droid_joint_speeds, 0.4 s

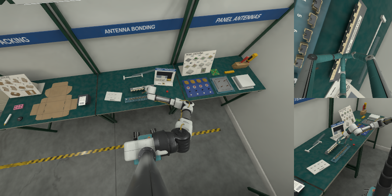R joints 48 37 -77 103 26 -61 77, 665 -90 69, 55 16 -82, 83 -14 54, 0, tips 0 -8 196, 4 2 196, -5 3 195. Torso joints 457. Base. Camera 39 -16 1160, 41 -6 -91, -16 -99 0

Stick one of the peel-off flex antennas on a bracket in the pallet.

[-0.27, 0.12, 0.17, 0.07, -0.28, 0.22, 0.44, 0.92, 0.000, -0.017, 0.008, 0.023, 0.014, 0.014, -0.023, 0.013, 0.012, 0.000, 0.000, 0.000, 0.000]
